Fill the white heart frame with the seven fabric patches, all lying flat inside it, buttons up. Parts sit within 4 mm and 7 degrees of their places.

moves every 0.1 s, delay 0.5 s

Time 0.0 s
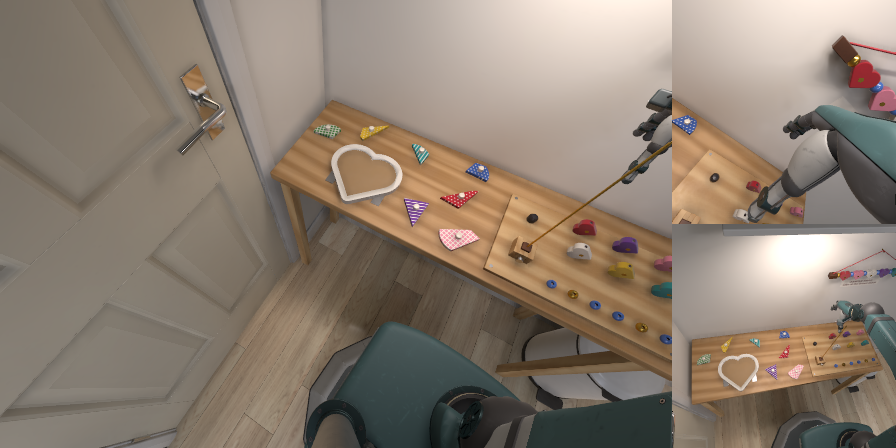C562 R625596336500600500560500580096t515488623i524605624m506606625e558525242

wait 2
Ri501500500
Ri502500500m501500500
Rm502500500
Rm502500500
hold
Ri501500500
hold
Rt500501500i500499500m500499500
R494502506498498501500t500511501i500485501m500488500
R484504516496495503500t500513501i500485501
R473507527494492504500t500514501i500487500m500488500
R464509533493490505500t500513500i500489500m500488500
R458511536493488504500t500513500i500488500m500488500
R455512536494488503500t500512500i500488500m500488500
R453512535495488503500t500511500i500488500m500488500
R451512533497489502500t500510500i500489500m500488500
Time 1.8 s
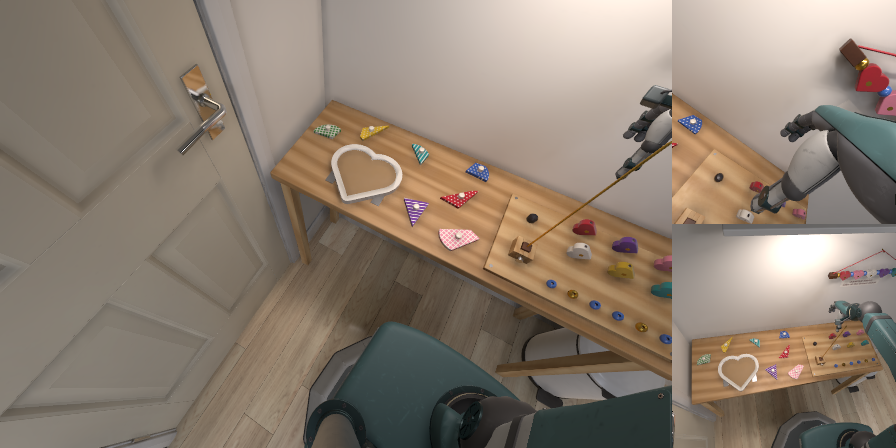C562 R621598340498600496556505583079t515499624i524591625m506596625e560526246

R451513532498489501500t500509500i500495500m500489500
R451513531499489501500t500504500i500496500m500495500
R450513530500489500500t500503500m500496500
R450513529501489500500t500500499m500499500
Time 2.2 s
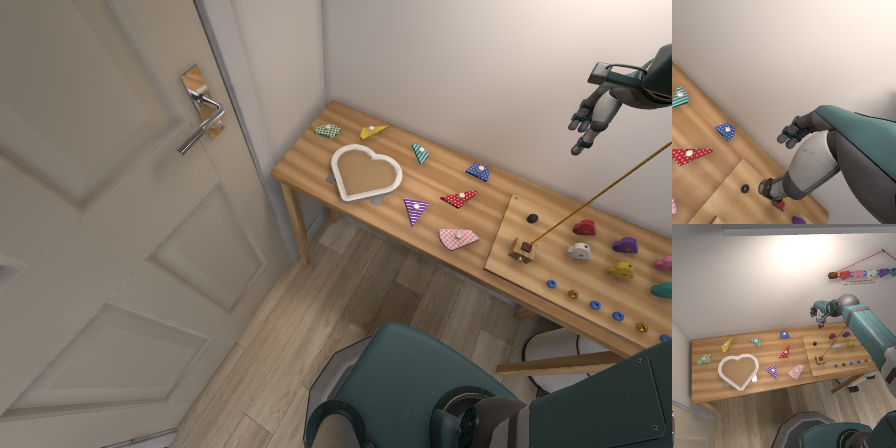C562 R605602353494599486541516590050t515514625i524577625m506581625e562528256

R450513528501489500500t500506499i500496499m500496499
R450514528502490500500t499500500i500499500m500499500
R449514528502491500500t500505499i500498499m500497499
R450514527502491500500t501509498i499496499m500496498
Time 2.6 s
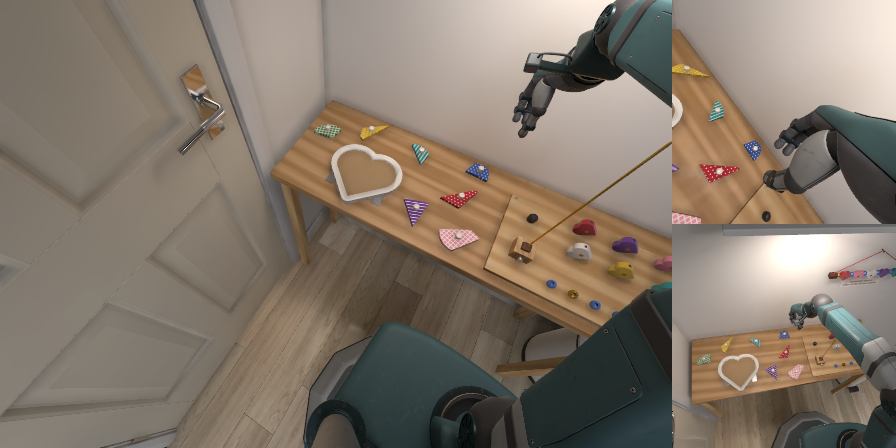C562 R586607366495598481526519595031t515523625i524569626m506570625e560531266

R450515527503491500500t500500501i500502500m500501500
R450515526504491500500t500497501
R450515525503491500500
R451516526503492500500
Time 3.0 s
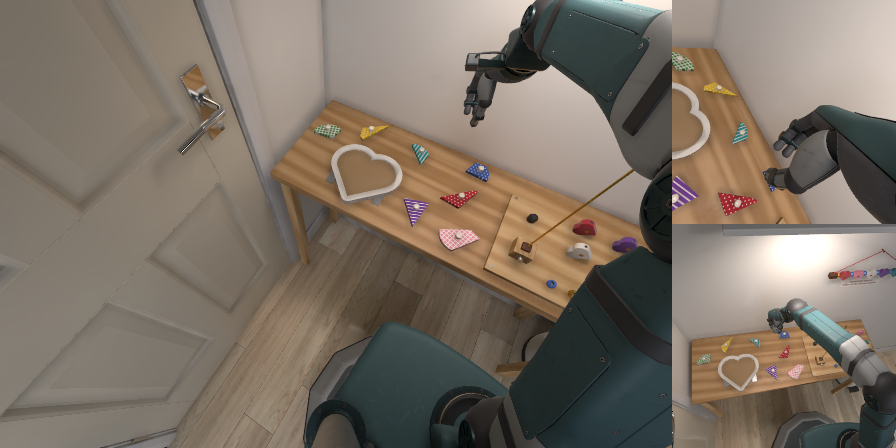C562 R566613378498598482511518598026t515526624i524566625m506567625e556535274

R451517526503492501500
R452518525504493501500
R452519524504493501500
R453521525503493501500
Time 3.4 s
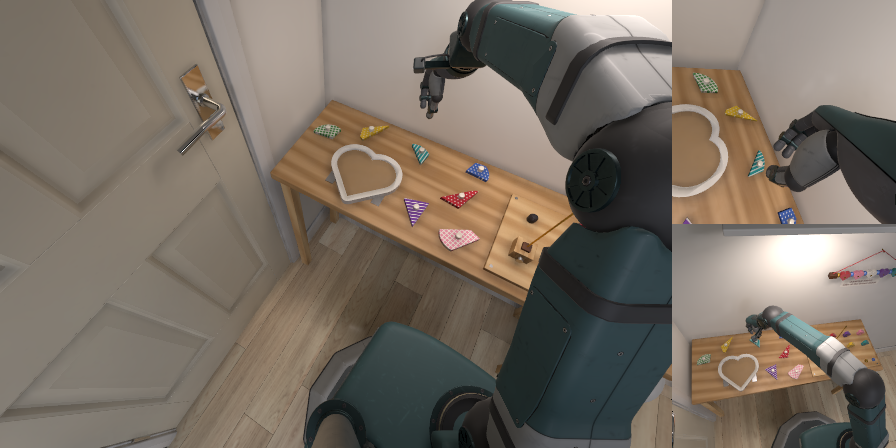C562 R546619389501599486498514599024t515527624i524567625m506567625e550541284

R454523525503494501500
R455525525503494501500
R457527524503494501500
R460531523502495501500
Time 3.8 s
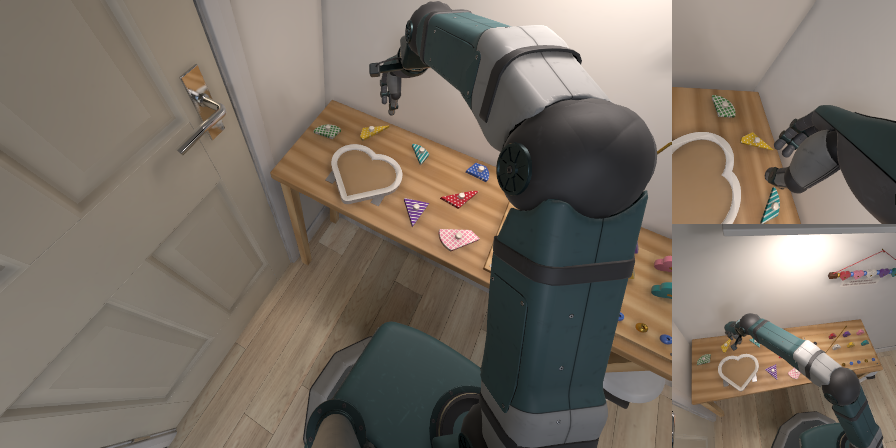C562 R527626400502599490487510599026t515526624i524568625m506567625e543550294

R466536520502496501500
R472539516501497501500
R481536511501498500500
R490531506
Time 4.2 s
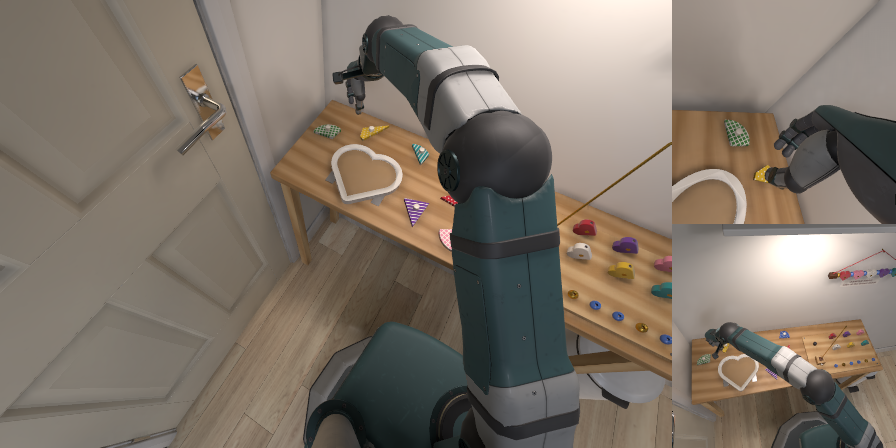C562 R508636411502600493478507597026t515526624i524568625m506567625e535564304

R497520503
R499508501501500500500
hold
hold
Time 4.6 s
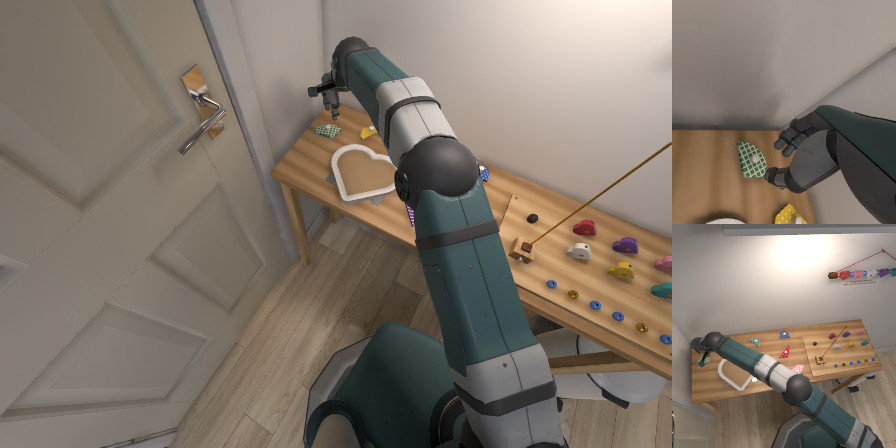C562 R495651418501600494473506596026t515526624i524568625m506567625e529583311

R501501499t500501500m500499500
R501507499t500505500i500496500m500496500
R500512499
R500513500t500504500i500496500m500496500
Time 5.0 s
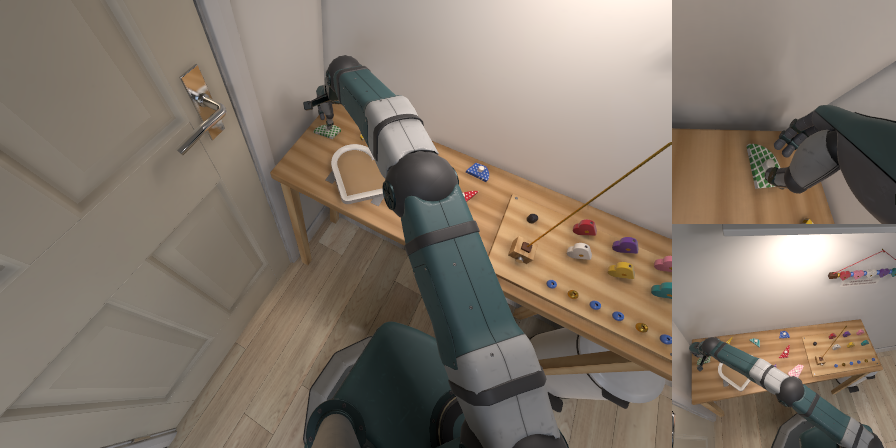C562 R494658420501600495472505596026t515526624i524568625m506567625e529586312

R500510500t500504500i500496500m500496500
Ri500496500m500496500
Rt500504500i500496500m500496500
Rt500504500i500496500m500495500
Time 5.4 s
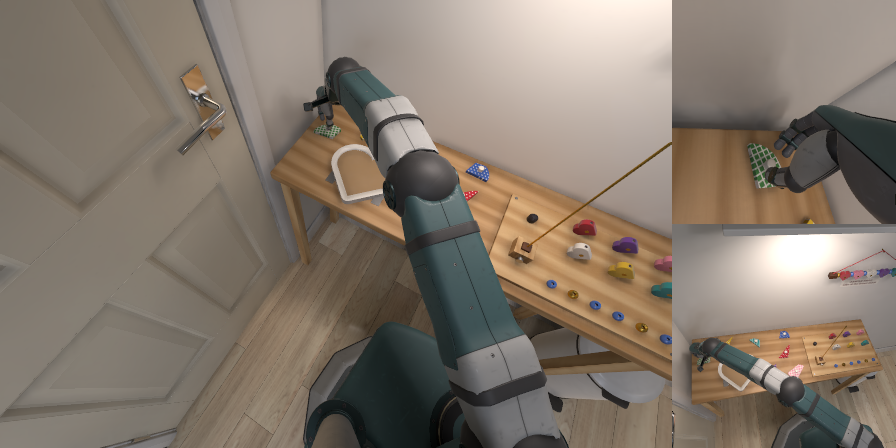C562 R494659419501600495472505596022t515529624i524566625m506565625e529587312

Rt500504500i500496500m500495500
R500500500t500499500i500496500m500501500
R500498500i500495500
R501485499499501500500i500495500
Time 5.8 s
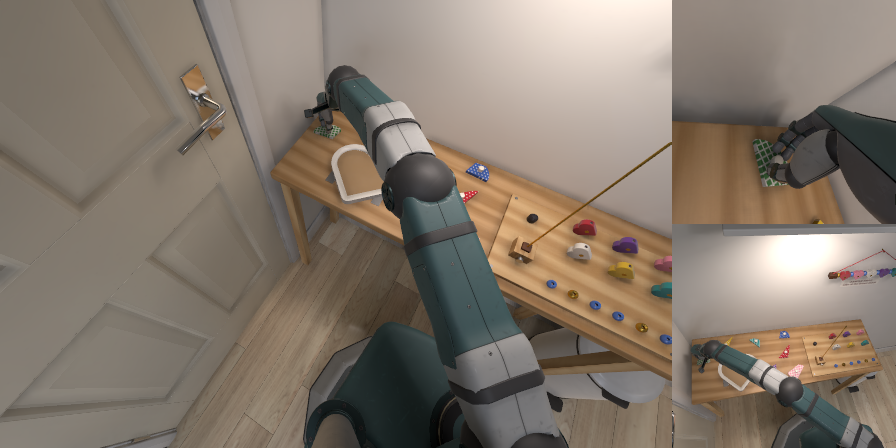C562 R494663419501600495472505596012t515533624i524561625m506560625e529588313

R502471498498503501500t500505499i500500499m500497499
R508465491494511505500t500506499i499501499m500496499
R514471484489521509500
R519483479485528511500t500503501i500497501m500497501
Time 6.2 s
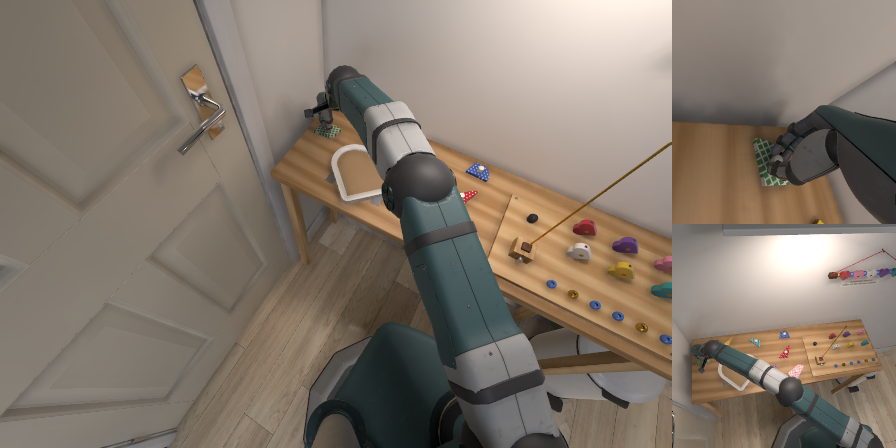C562 R494663419501600495472505596009t516534625i524557625m506559626e529588313

R520494476484531511500t500502501i501498501m500497501
R520501474484533510500t500503500i501496500m500496500
R521501474484533509500i500498499m500499499
R521501474485534508500t500505498i499497499m500498499
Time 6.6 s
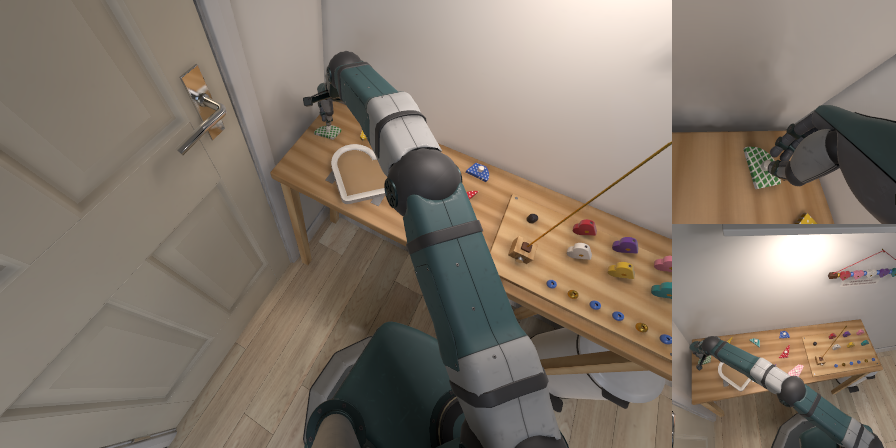C562 R496652417496599490482510598003t516538624i523555625m506557625e531579310

R521501474485534507500t500504499
R521501472485535505500
R521501472485535504500
R520500472486535503500
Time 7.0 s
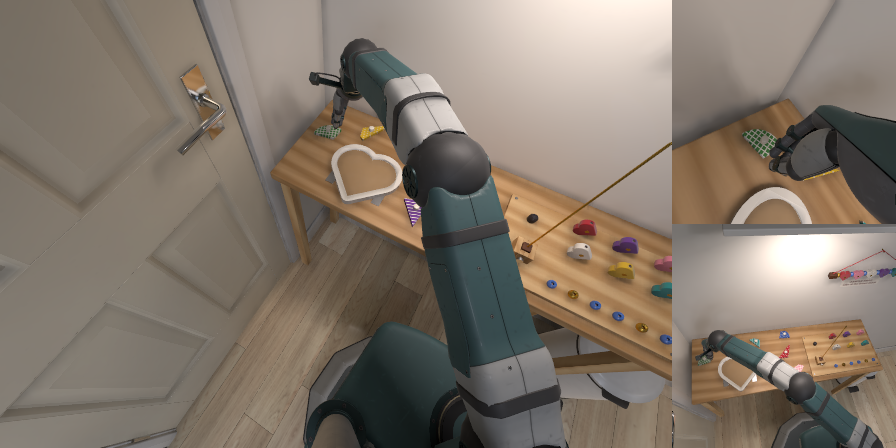C562 R502649406472593475522531592000t516540624i524552625m506553625e535570307

R519501472486535501500
R518507473487533500500
R516515475488530499500
R511522483492520499500
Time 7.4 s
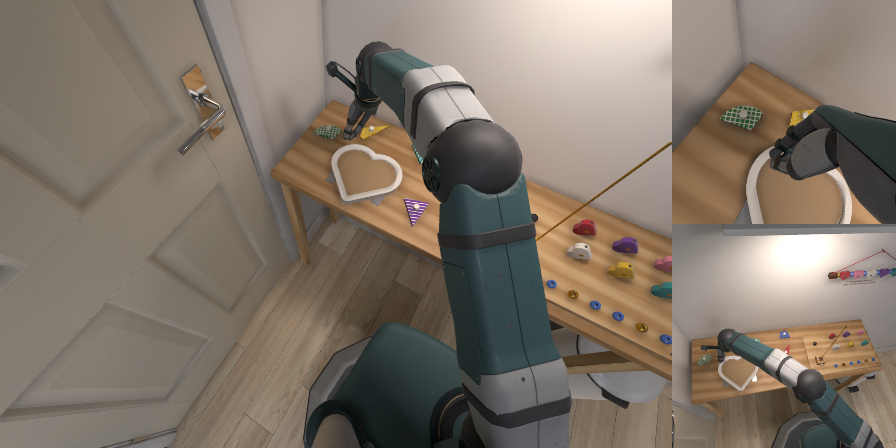C562 R510649395451584476558551563000t515542624i524552625m506552625e538563303

R505523491496510499500
R502516497498504500500
R500506499
R500501500500500500500
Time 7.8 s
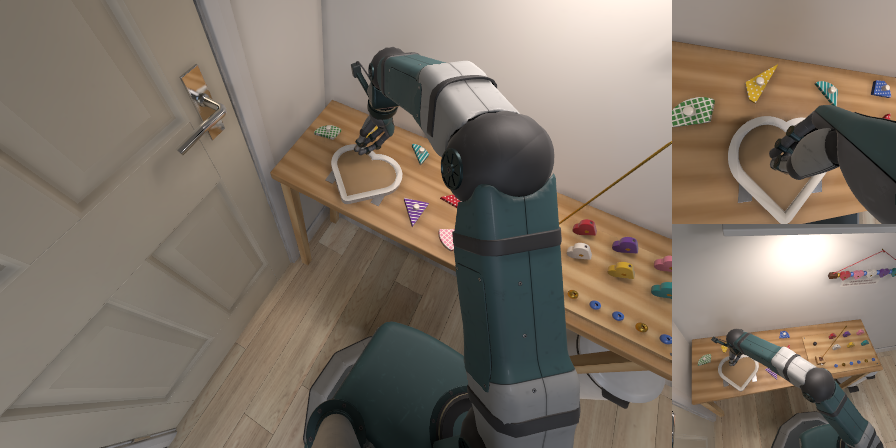C562 R517651384441580488578560519000t515542624i524552625m506552625e540558300

hold
R500498501500499500500
R497487505502494501500t500498500i500502500m500503500
R494477510505487501500t500490501i501510501m500510501
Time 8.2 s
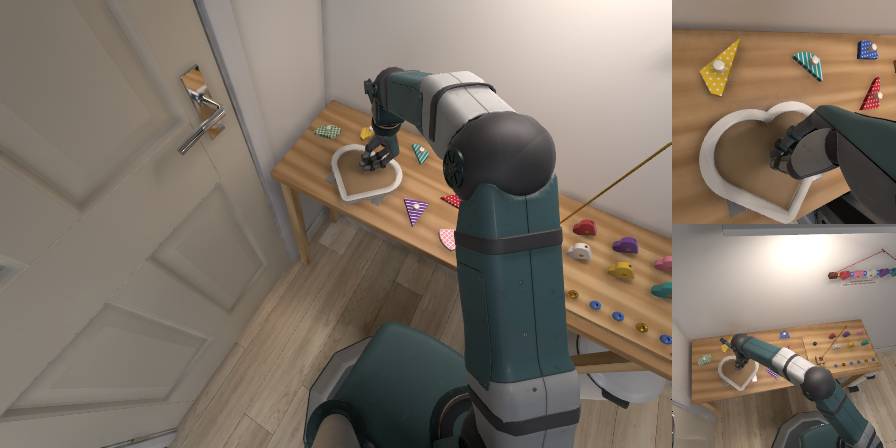C562 R519659381441580492580560504000t515542624i524552625m506552625e541560302

R487481521509475501500t500484501i501512501m500514501
R481491530513463501500t500487500i500512500m500512500
R477499535516457499500i499508500
R476499535518456497500
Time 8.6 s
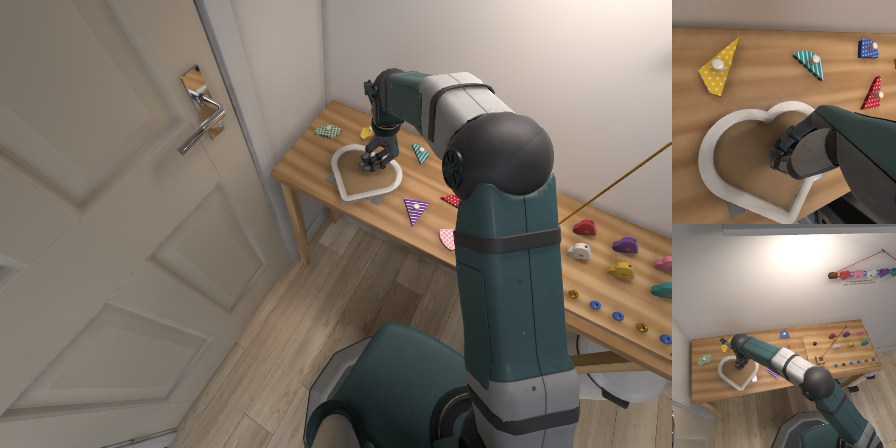C562 R519658381441580491580560505000t515542624i524552625m506552625e540559301

R476498534518457495500i500502500
R475499533518457493500t500499500
R475499532519458491500
R475499532520459490500
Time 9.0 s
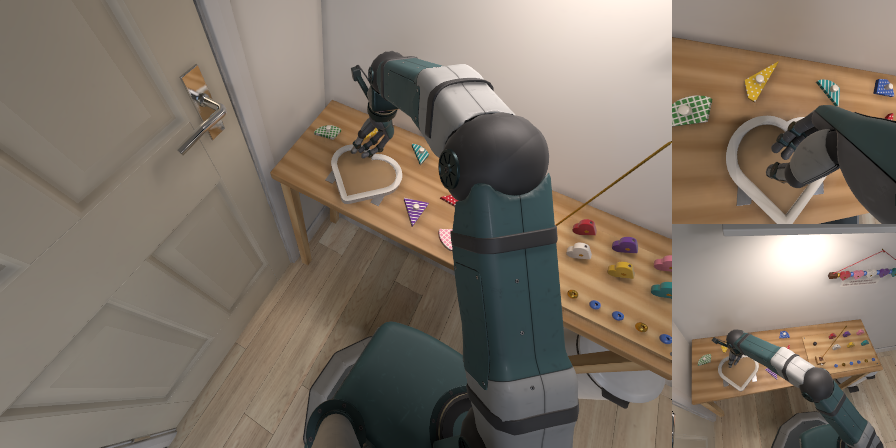C562 R513652390446581479569557544022t515528625i524564626m506566625e538563303

R475500531521460488500
R475503528520462487500
R481511521515472489500
R488518513510483493500
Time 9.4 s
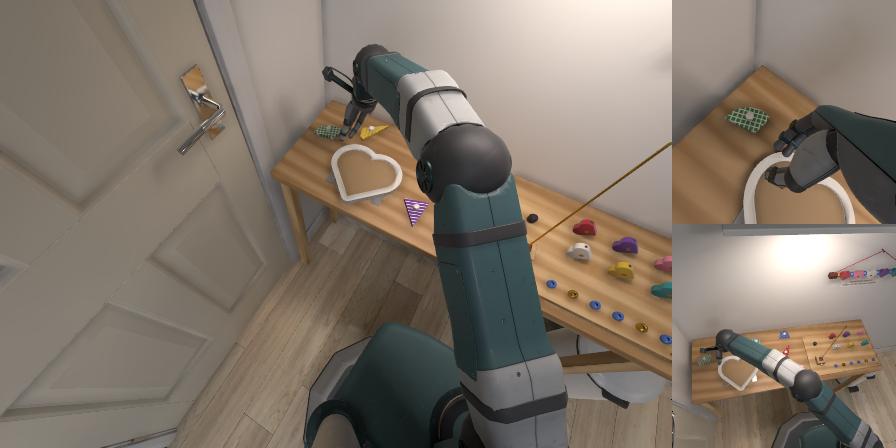C562 R505652404468591473531537588026t515527624i524567626m506568625e534572308

R495515506505492497500
hold
R500500500
hold
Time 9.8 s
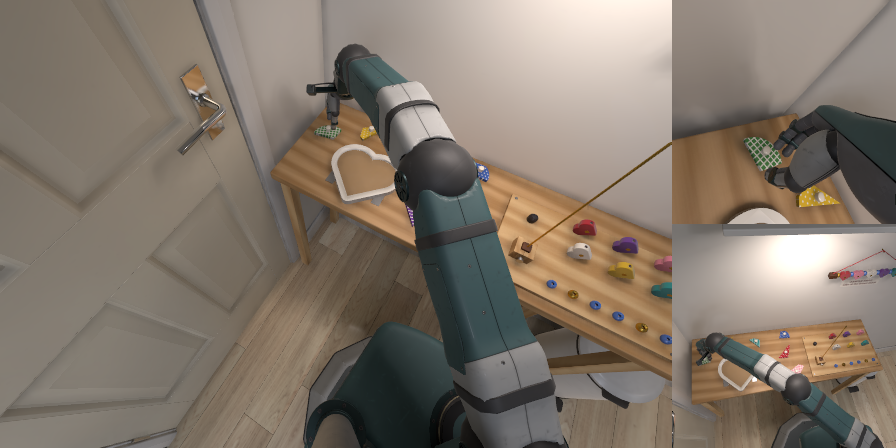C562 R496652416496599489482510598026t515526624i524567626m506568625e530582311

R500501500t500505500i500494500m500496500
R500507499
R500513499t500505500i500494500m500496500
R500514499t500504500i500494499m500496500
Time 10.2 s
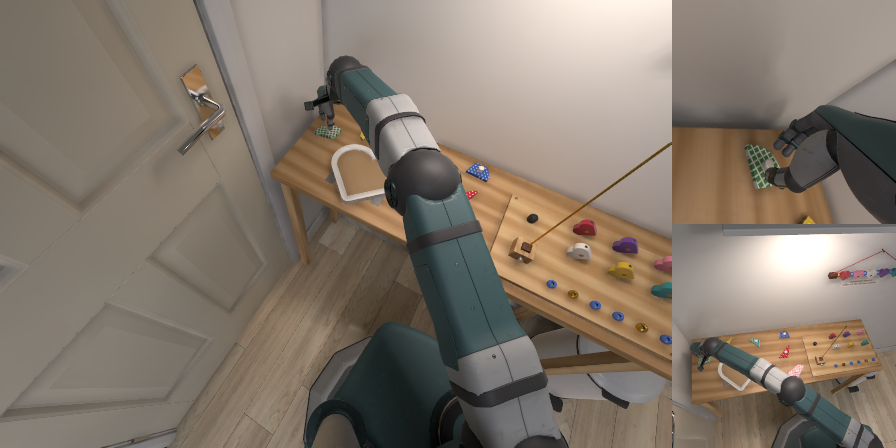C562 R494657419501600495472505596026t515526624i524567626m506568625e529585312

R500510500t500504500i500494499m500496500
R500505500t500504500i500494500m500496500
R500502500t500504500m500496500
Rt500499500i500497500m500496500
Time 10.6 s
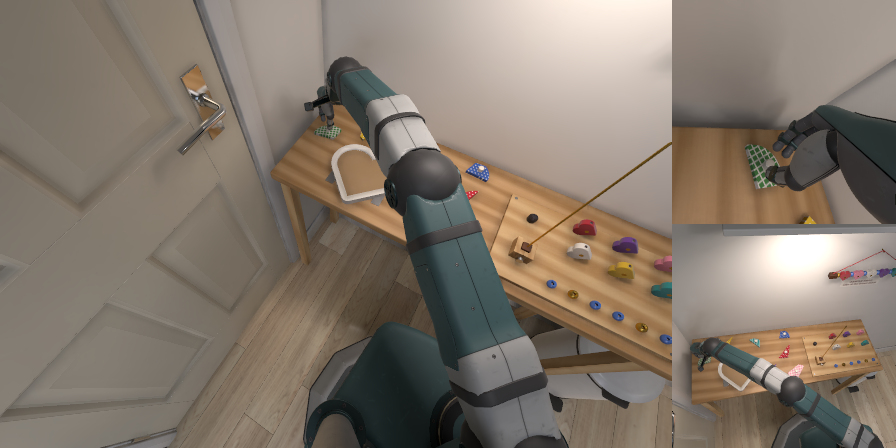C562 R494659419501600495473505596018t515530624i524562626m506564625e529585312

Rt500501500m501500500
Rt500505498i499497499m500499499
R501498500i499498499m500500499
R501485499m500498499
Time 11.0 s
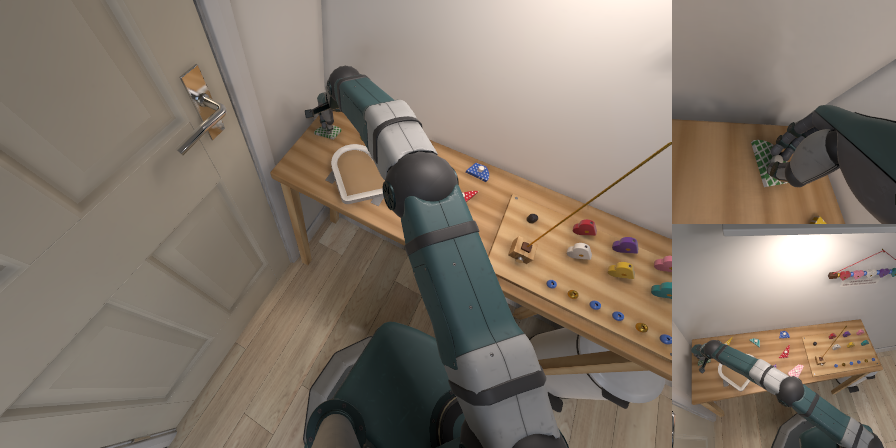C562 R494663419501600495473505596009t515534625i524556626m506560625e529587312

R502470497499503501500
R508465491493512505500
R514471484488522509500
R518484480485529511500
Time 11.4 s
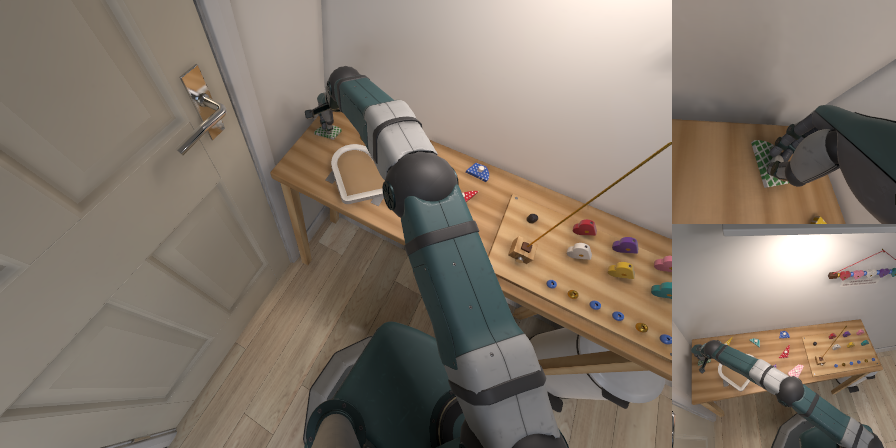C562 R494663419501600495473505596007t515535624i524555626m506559625e529587312

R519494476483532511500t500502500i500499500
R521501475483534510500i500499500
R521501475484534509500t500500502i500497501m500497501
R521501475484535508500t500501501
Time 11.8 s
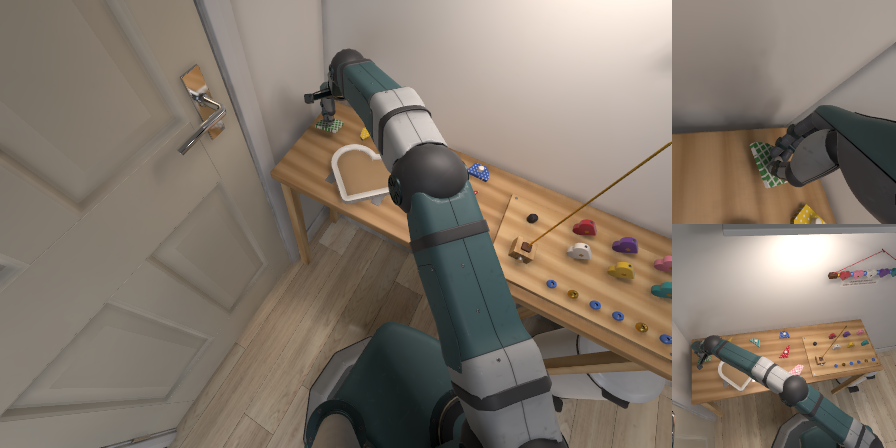C562 R497651415493599487487512598003t515537623i523553625m507558625e531578310

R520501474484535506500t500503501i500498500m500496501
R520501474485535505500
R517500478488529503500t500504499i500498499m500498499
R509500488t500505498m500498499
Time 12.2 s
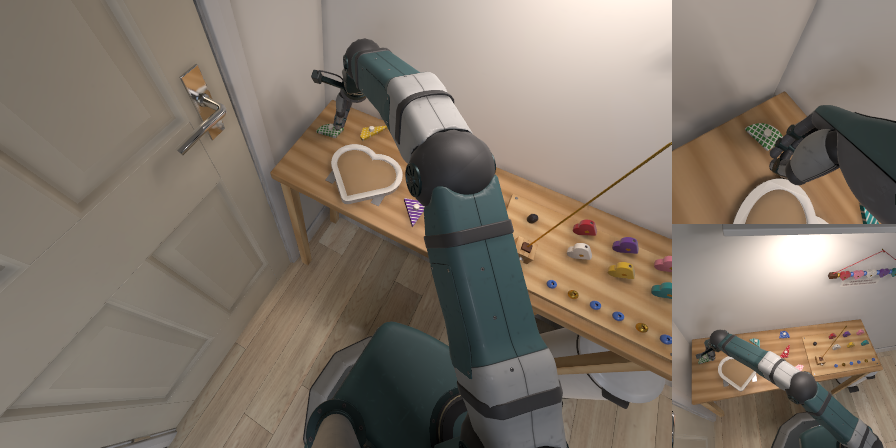C562 R504649404469591474529535589000t515539624i524552626m507557625e535570307

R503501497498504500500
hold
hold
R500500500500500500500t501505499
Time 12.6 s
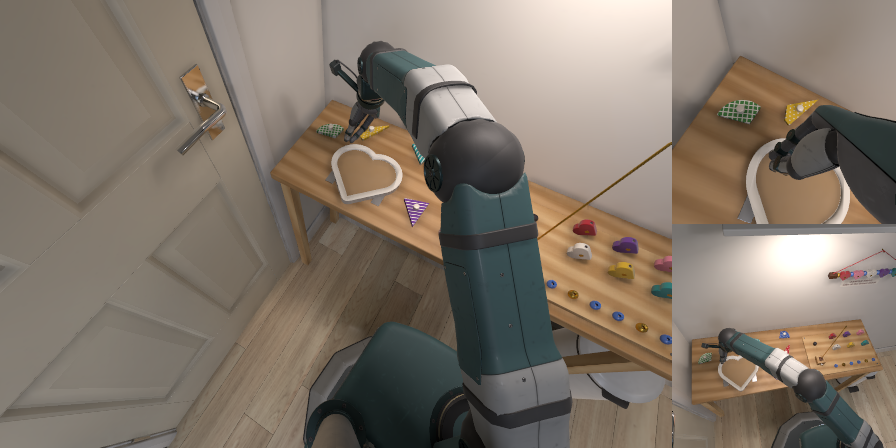C562 R511649394450583477561553558000t515540625i523549625m507553625e538564304

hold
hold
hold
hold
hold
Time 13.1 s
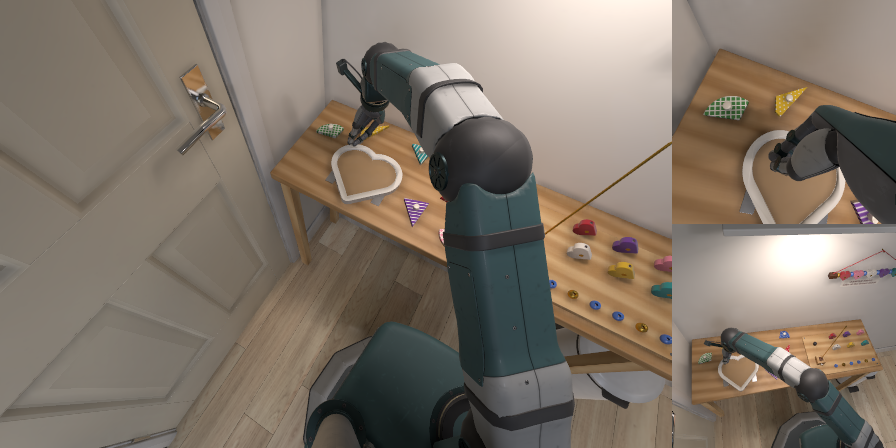C562 R511650394449583477564555555000t514540624i523548625m507552625e538563304

hold
Rt501504499i500501500
hold
hold
Rt501504498
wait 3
R495499509505489499500t500502499i501504501m500501500
R488498519510476498500t500495500i502509501m500507500
R482498528514465495500t500488500i501513500m500513500
R479498532517460493500t500486500i501515500m500514500
R478499533519458491500i500513500
R478499532520459489500i500509500
R478502531520460487500t501499501i499504500
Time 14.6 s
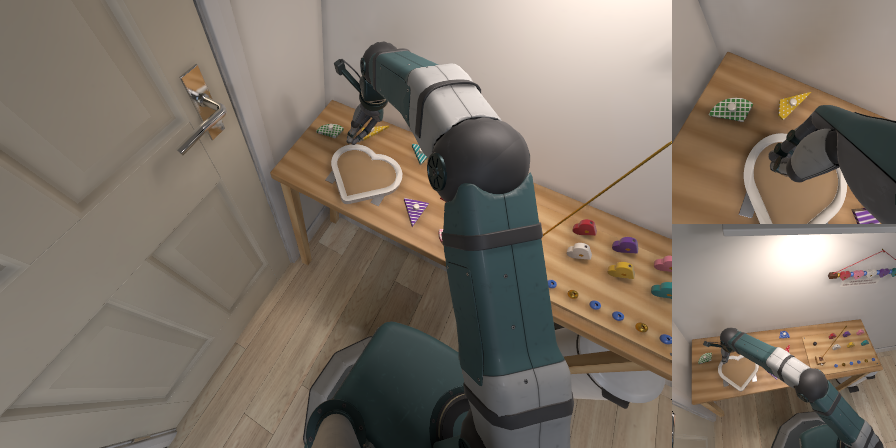C562 R509649397454585475555550567000t514539624i524550626m507554625e537565305

R478507528519463486500
R484517521515474489500t501500500
R491524512509485494500
R496518504504494498500
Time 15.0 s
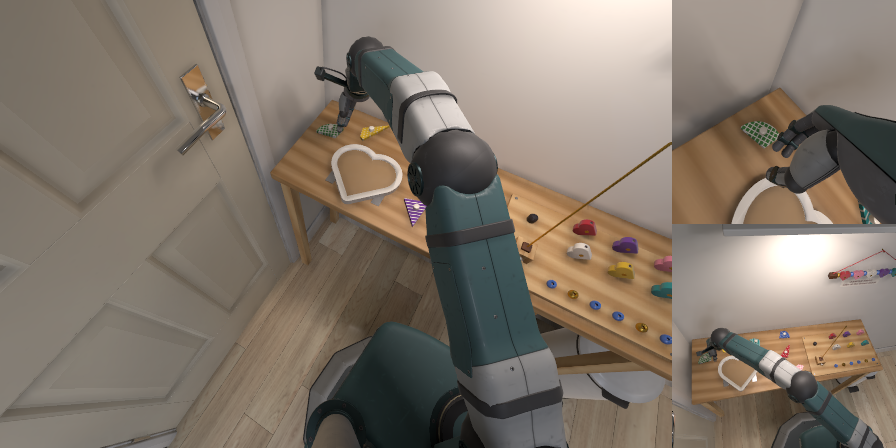C562 R502649410480595478511525596025t514526624i524566625m507567625e533575309

R498507501
hold
hold
R500508500t500504501i500495500m500496501
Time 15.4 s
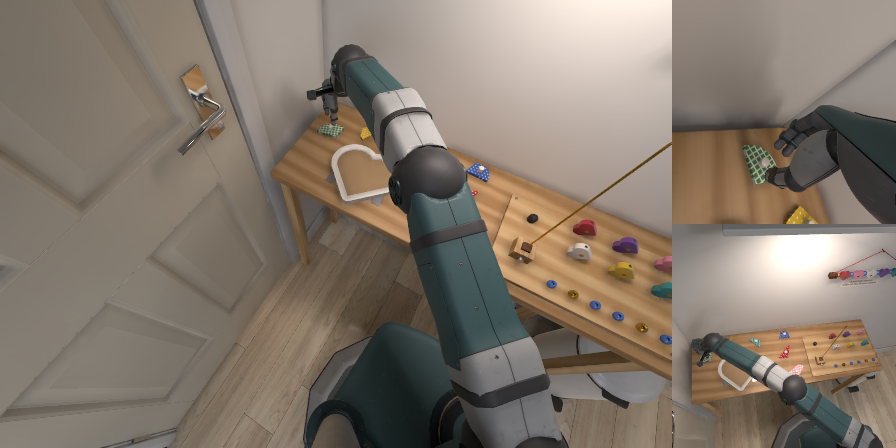C562 R497655420501600494475506597026t515526624i524568626m507567625e530585312

R500514499
R500515499500500500500t500505500i500494500m500495500
R500509500t500506500i500494500m500494500
R500504500t500506500i500494500m500494500
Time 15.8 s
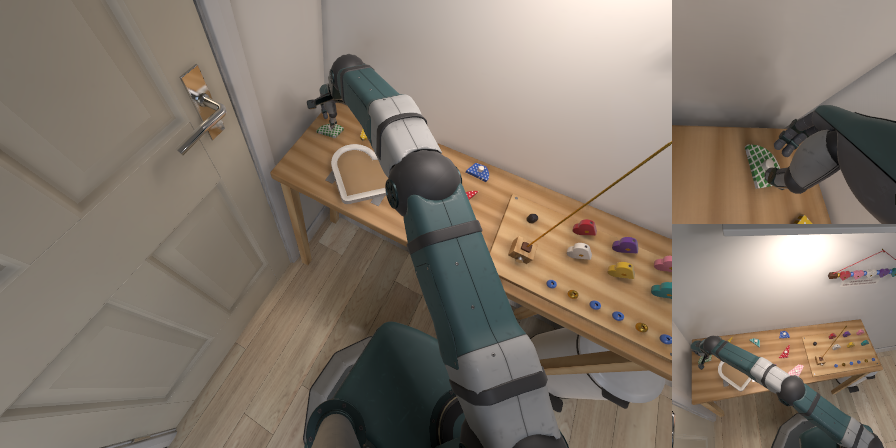C562 R496657420501600495473505596027t515526624i524568626m507567625e530586312

Rt500505500i500494500m500495500
Rt500506500i500494500m500494500
Rt500501499i500494499m500499499
Rt500505498i500498499m499498498
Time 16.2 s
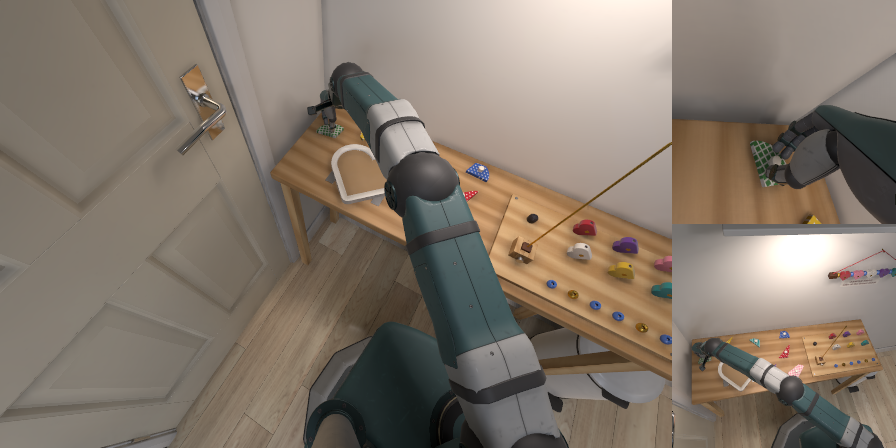C562 R496662420501600495473505596015t515531625i524561626m507562625e530588313

R500498500t500507498m499497498
R501485499500501500500
R502470498499503502500
R508465491494512505500t500505499i499498499
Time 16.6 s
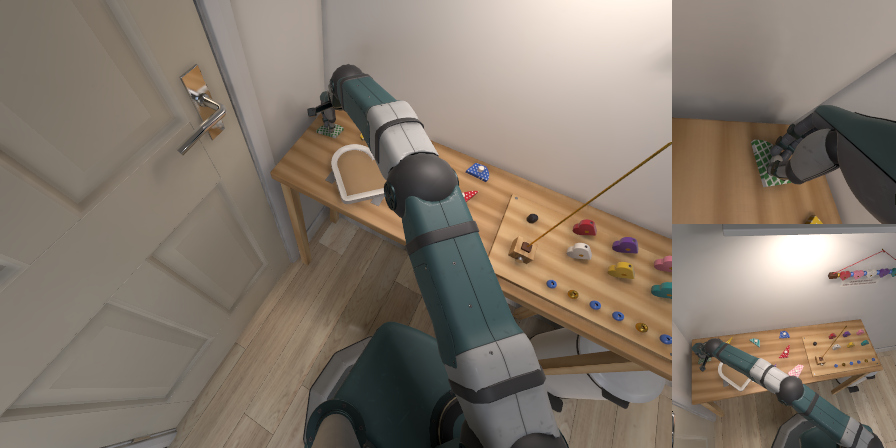C562 R496662420501600495473505596008t515534626i524555626m507558626e530588313

R513472483488521509500
R517484478484529511500
R519494475483532511500
R520500474483533510500
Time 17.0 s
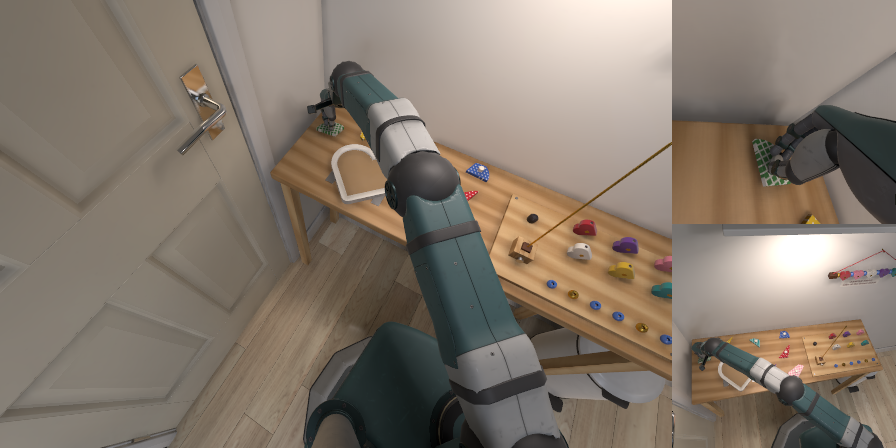C562 R496657420500600495475505597007t515536625i524556626m506558626e530585312

R520501474484534509500
R519501474485535508500
R519501473485535507500
R519501472485535505500
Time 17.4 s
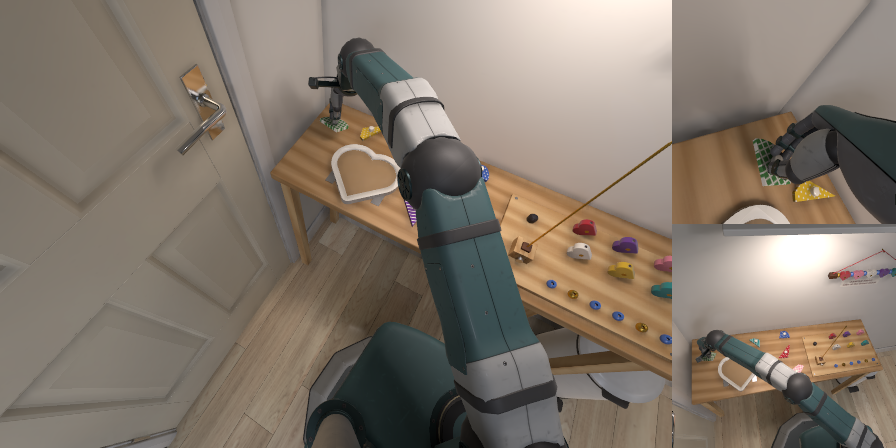C562 R501649411481596479509523597007t515535625i524556625m506558626e533575309

R519500472485535504500
R518500472485536502500
R518502471485536501500
R517508472486534499500
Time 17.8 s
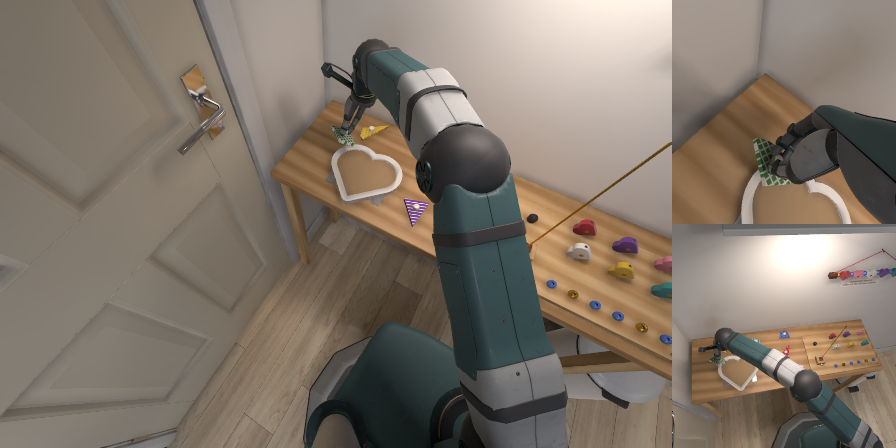C562 R508649400457587475548546575007t515535625i524556625m506558626e537567306

R515514474488531498500
R510521482492521498500
R505523491495511499500
R501516497
